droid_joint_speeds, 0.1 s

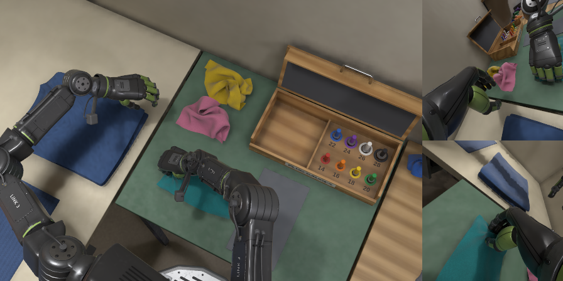R joints 100 -21 -146 71 12 15 102, 409 193 855, -1 -1 -100, 1 100 -1, 19, tips 15 29 125, 21 64 125, 4 63 125, -12 62 122, -27 64 109. L joints 57 68 -59 83 119 -53 -57, 529 336 987, 15 -20 -97, -57 79 -25, 37, tips 15 -21 124, 21 -73 125, 4 -73 125, -13 -73 122, -28 -75 109. Torso joints 472. Base. Camera 84 -174 2371, 29 19 -94, 45 -89 -4

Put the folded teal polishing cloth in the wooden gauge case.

[0.01, 0.04, 0.02, 0.07, -0.01, -0.04, -0.02, 0.90, 0.000, 0.000, 0.000, 0.000, -0.012, -0.002, 0.000, -0.017, 0.000, 0.000, -0.017, 0.000, 0.003, -0.017, 0.000, 0.00, 0.00, 0.00, 0.00, 0.00, 0.00, 0.00, 0.62, 0.000, 0.000, 0.000, 0.000, 0.000, 0.000, 0.000, 0.000, 0.000, 0.000, 0.000, 0.000, 0.000, 0.000, 0.000, 0.000, 0.000, 0.000, 0.00]
